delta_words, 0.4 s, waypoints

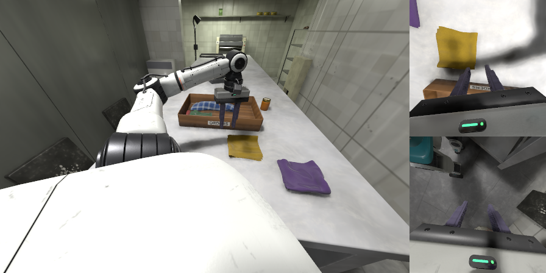R 323 314 -271, 0 100 0, 95 0 31, 61. L 104 342 525, 0 100 3, -99 0 -15, 44. Base. Head 72 38. Camera 443, 0 62 79, 100 0 0

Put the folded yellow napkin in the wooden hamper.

R right 0 L right 27 down 29 near 36 tipnear 2 cw 16 open 4 B500500500
